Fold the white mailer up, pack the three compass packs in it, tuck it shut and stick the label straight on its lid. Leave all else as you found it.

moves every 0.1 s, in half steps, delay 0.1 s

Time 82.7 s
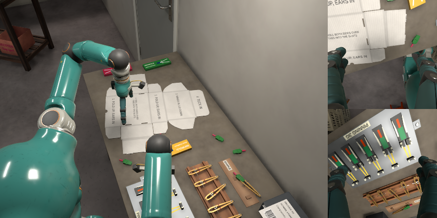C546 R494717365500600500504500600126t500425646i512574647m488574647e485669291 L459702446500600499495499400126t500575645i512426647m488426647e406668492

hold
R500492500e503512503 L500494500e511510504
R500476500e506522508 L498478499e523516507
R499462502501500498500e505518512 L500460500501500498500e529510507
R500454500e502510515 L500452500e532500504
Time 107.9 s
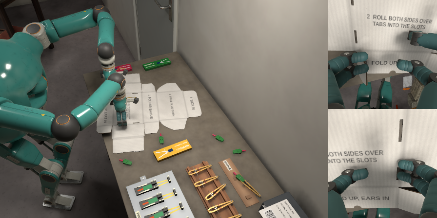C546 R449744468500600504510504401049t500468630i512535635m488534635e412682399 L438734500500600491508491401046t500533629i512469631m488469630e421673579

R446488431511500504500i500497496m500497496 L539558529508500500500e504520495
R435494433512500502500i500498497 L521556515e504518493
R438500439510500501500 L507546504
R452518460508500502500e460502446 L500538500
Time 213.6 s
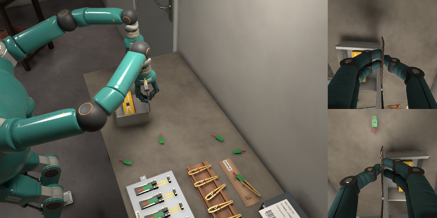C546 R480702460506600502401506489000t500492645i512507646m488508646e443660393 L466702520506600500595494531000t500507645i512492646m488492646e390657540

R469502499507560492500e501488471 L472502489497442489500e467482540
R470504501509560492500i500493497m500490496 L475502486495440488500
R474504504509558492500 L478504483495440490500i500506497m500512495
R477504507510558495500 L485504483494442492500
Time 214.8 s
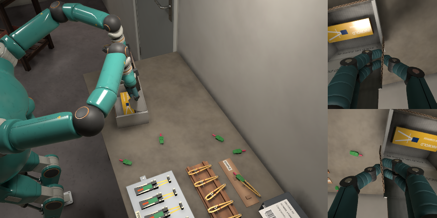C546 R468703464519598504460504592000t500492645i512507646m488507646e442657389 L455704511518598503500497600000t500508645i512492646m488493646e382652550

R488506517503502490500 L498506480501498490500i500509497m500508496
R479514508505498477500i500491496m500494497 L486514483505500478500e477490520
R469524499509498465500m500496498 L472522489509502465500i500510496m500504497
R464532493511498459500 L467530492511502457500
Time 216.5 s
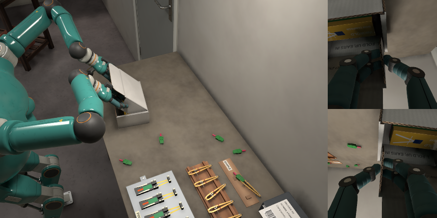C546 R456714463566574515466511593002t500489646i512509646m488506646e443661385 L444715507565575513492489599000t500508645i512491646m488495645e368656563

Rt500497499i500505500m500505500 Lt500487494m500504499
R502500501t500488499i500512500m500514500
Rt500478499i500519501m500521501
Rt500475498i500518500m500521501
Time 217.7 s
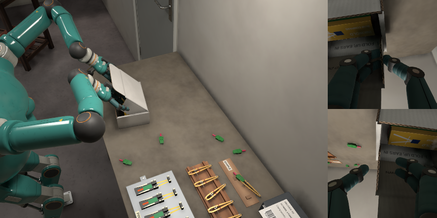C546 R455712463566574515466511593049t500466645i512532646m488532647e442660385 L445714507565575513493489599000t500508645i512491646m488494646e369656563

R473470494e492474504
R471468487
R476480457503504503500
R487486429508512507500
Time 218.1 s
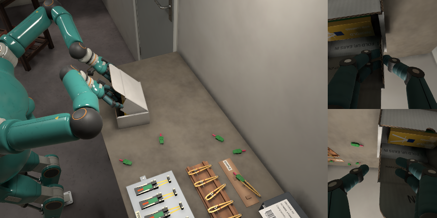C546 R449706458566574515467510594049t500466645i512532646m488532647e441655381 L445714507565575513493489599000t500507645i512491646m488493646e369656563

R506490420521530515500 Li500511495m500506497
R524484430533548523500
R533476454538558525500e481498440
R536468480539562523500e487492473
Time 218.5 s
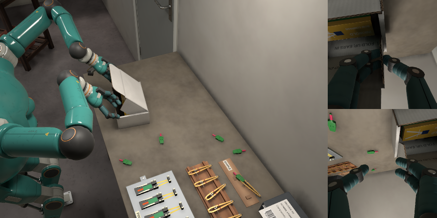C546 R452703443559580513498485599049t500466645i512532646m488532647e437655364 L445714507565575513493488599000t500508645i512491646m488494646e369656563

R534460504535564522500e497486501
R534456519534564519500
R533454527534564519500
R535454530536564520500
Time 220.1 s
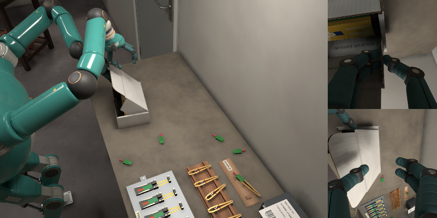C546 R456684498535593507591464521049t500466645i512532646m488532647e432648422 L445714507565575513493489599000t500507645i512491646m488493646e369656563

R479520521
hold
hold
hold
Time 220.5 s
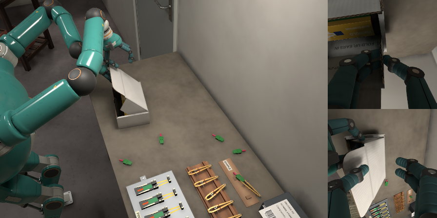C546 R454686501534594507591466521049t500466645i512532646m488532647e431650424 L445714507565575513493488599000t500507645i512491646m488494646e369656563

R500500500 Lt500494497i500506498m500503499
L500500500t500501500i500501500m500501500
L498496499t500502500i500498500m500498500
L494494498t500502500i500497500m500497500
L487486496t500503500i500496500m500496500
L479476493t500508500i500492500m500491500e490480499
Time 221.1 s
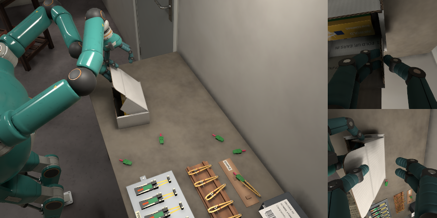C546 R454686501534594507591466521049t500466645i512532646m488532647e431650424 L444714507565575513493488599003t500511646i512489646m488492646e368655563

L475466494t500518499i500484500m500484500e482474503
L468468494500502500500t500523500i500478500m500477500e477478507
R500502500 L454484498497512497500t500526500i500473500m500473501
Rt500500501 L444502505492526491500t500519500i500482500m500479500
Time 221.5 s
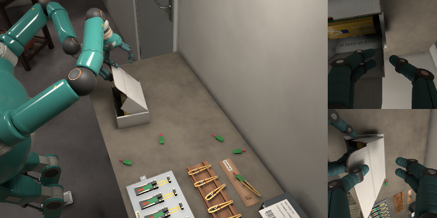C546 R454686501534594507591466521049t500466645i512532646m488532647e431650424 L437707505566574512495489599039t500529645i512472647m488474646e362651565

L457518510483544486500t500511500m500487500
L477524507480558483500
L486524506481560481500
L488522505483556482500i500499500e417514518
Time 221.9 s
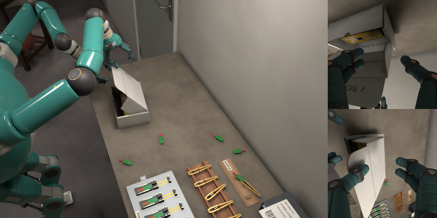C546 R454686501534594507591466521049t500466646i512532646m488532647e431650424 L429711506571566478529500596069t500544646i512458647m488458647e338658576

L491518503484546484500e448500507
L495508503489530488500e475494500
L497506501494520494500e492496500
L498506499495518494500
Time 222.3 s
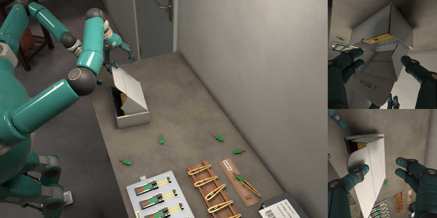C546 R454686501534594507591466521049t500466646i512532646m488532647e431650424 L428713506567556451556505583069t500544646i512457647m488457647e330658577

L497506501495516494500
L499506504495516494500
Rt500500499 L499508502495516496500
L497508501495516496500
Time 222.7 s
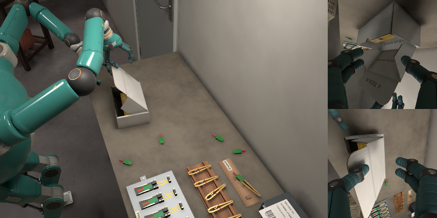C546 R454686501534594507591466521049t500466646i512532646m488532647e431650424 L427714506563551441566506575069t500544646i512457647m488457647e329661578

L496506499495516494500
L496508499494524492500
L496512501490532491500
L495514503487536488500
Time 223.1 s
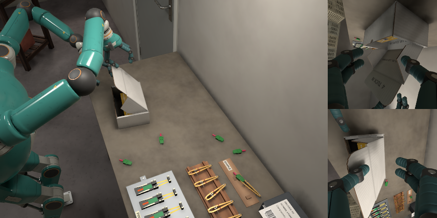C546 R454686501534594507591466521048t500467645i512532646m488532647e431650424 L427716506555545429577507563069t500544646i512457647m488457647e330670580

L496516501486540485500
Rt500499501 L494522498483552482500
L499528491481558481500
L512532476487538488500
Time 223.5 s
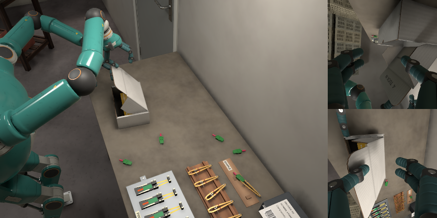C546 R454686501534594507591465521049t500466646i512532646m488532647e431650424 L425720506526526407596501527069t500544646i512457647m488457647e339686579

L522536465495516494500
L514538475
L504536493500502500500
L499522502
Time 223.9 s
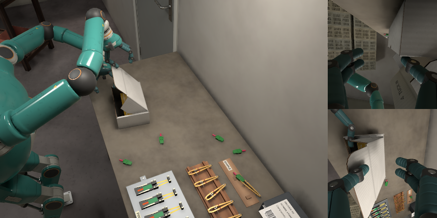C546 R454686501534594507591466521049t500466646i512532646m488532647e431650424 L428726501520523405598499520069t500544646i512457647m488457647e346694576

hold
hold
R496504499
R478520491499500504500
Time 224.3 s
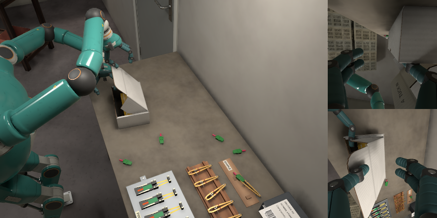C546 R453686501534594507591466521049t500466646i512532646m488532647e431650424 L428727501520523405598497520069t500544646i512457647m488457647e346694576

R459538483498500508500t500500499 Lt500501500
R459542483497500510500
R469538490497498510500t500498500
R478536495498500508500
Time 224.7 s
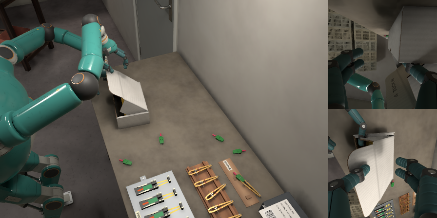C546 R446694498529596506593471522046t500469645i512532646m488532647e434654422 L428727501520523405598497520069t500544646i512457647m488457647e346694576

R484538497498500506500t500495501
R490542499t500493502e508516494
R496546499t500491502e508514494
R502546501t500490502
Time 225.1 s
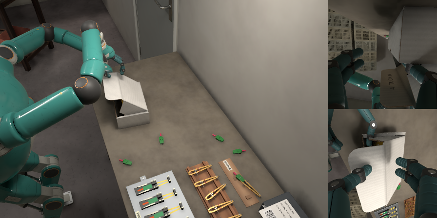C546 R443701497526596505594474522043t500472644i512532646m488532647e435657421 L428727501520523405598497520069t500543645i512457647m488457647e346694576

R510544503t500489502 Lt500502500
R517540505
R523536507
R527530508
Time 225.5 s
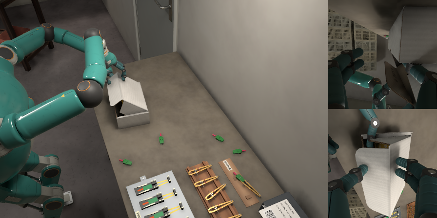C546 R444709498525597505594474522051t500464646i512532646m488532647e436661421 L428727501520523405598497520070t500544645i512457647m488457647e346694576

R527526506t500501500i500498500m500498500
R520518504t500506499i500496499m500495499
R510510503t500506499
hold
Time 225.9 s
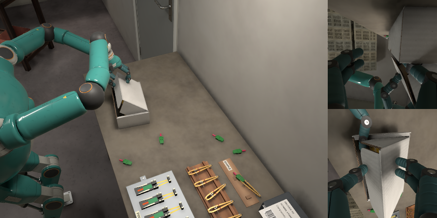C546 R448712499525597505594474522047t500466645i512531646m488530646e437663421 L428727501520523405598497520070t500544645i512457647m488457647e346694576

hold
Rt500502500i500499500m500499500
Rt500501500i500500501 L500508500
R504502501t500500501m500500501 L492502500499496504500
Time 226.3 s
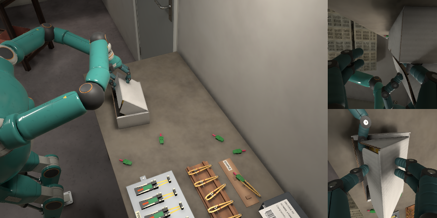C546 R448712499526597505594474522046t500467645i512530646m488530646e437663421 L428727501520523405598497520070t500544645i512457647m488457647e346694576

Rt500499500i500501500m500501500 L484496499
R502502501501500498500 L475496500499498504500t500499500
R500506500502500494500i500501500m500501500 L470498501t500497500
R496514499504500489500 L479500500
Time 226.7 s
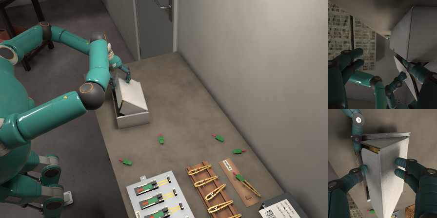C546 R448713499527596506593472522049t500465645i512531646m488531646e437663421 L423726501522523405598498522073t500548645i512457647m488457647e341692578

R492522498505500485500t500502500i500499500m500499500 Lt500495500
R490526497504500480500t500504500i500497500m500497500 L498506499t500494500
R488528498505500478500 L502508501t500493500
R488530498506502481500t500504500 L500508500t500493500
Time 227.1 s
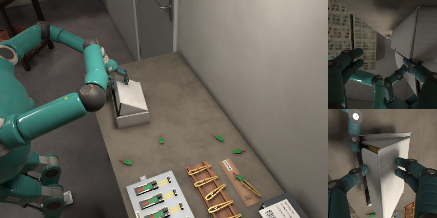C546 R446717498540591509589459521048t500466645i512531646m488531646e438664420 L423726501522523405598498522073t500547645i512457647m488457647e341692578

R490530497504500487500t500503500i500498500m500498500 L498508499t500493500
R494520498500500492500t500502500i500499500 Lt500493500
Rt500501500m500499500 L498508499t500493500
R502506501500500500500i500499500 Lt500493500
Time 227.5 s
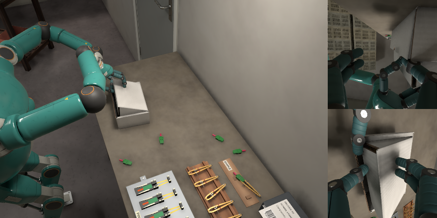C546 R444720498546588510586452520049t500465645i512532646m488531646e438666420 L423727501522523405597498522070t500545646i512457647m488457647e341692578

Ri500499500m500499500
R502504501499500504500 L496506501
R496504499495500517500 L491496508
R489506496492500533500i500498500m500498500e501504496 L486484519
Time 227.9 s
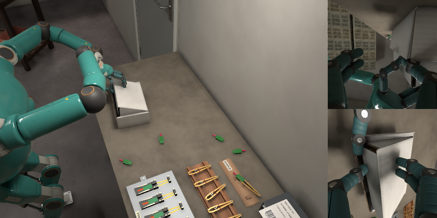C546 R443721497539592509589460521050t500465645i512533647m488533647e438666420 L422726502522523405598498522067t500541646i512457647m488457647e340692578

R487510496489500541500t500502500m500497500 L478478543
R488512498489500541500t500504499i500495499m500495499 L475476561t500501500
R490520499491500537500t500501500i500499500m500499500 L482488543t500504500
R494520500493498529500t500499500i500501500m500501500 Lt500505500
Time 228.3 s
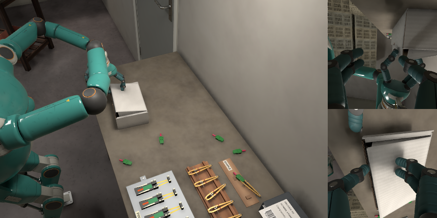C546 R440723497512599502597488523047t500468645i512532646m488532646e438669421 L418722511522523405598499522067t500541646i512457647m488457647e334687580

R494528498494498519500 L502500501
R494528498497500510500
R496520499
R498514499i500499501
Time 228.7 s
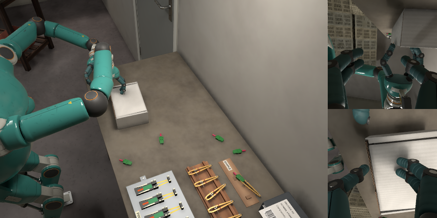C546 R439726496507600501597493523050t500466645i512534646m488534646e438672421 L418722511522523405598499522069t500544646i512457647m488457647e335687580

hold
Ri500498501
Ri500497501m500498501
hold
hold
Ri500496501m500498501 L501502503
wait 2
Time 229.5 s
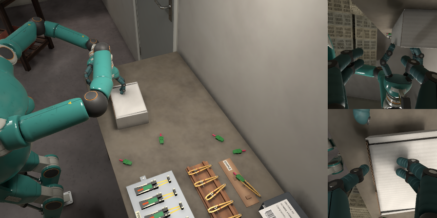C546 R439726496507600502597492523050t500466645i512534647m488533647e438672421 L418722511522523405598499522069t500544646i512457647m488457647e335687580

Rm500498500
Ri500496500
R500498500t500505500i500490500m500494500 Lt500495500i500505500m500505500
R500468500i500489500
R513444485500500500500i500494500m500495500 L504494508507504498500t500495500i500505500m500505500
R532440460503500490500t500504500i500496500m500495500 L507486519516516490500t500495500i500505500m500505500
